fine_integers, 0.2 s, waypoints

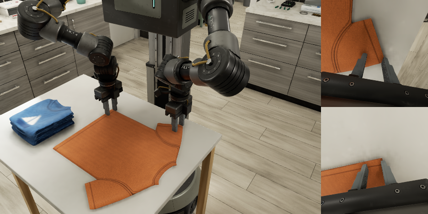R 297 -36 18, 0 0 -100, -100 9 0, 32. L 238 252 18, 0 0 -100, -100 9 0, 36. Base. Camera 986 640 702, -69 -43 -58, -53 85 0
29706,-3602,1793,-21217,23158,-38,3189,23830,25212,1847,21167,-23174,-63,3638,0,0,0

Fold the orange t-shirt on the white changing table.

29718,-3590,1282,-21217,23149,-45,3189,23841,25225,1333,21171,-23169,-34,3638,1,0,-1
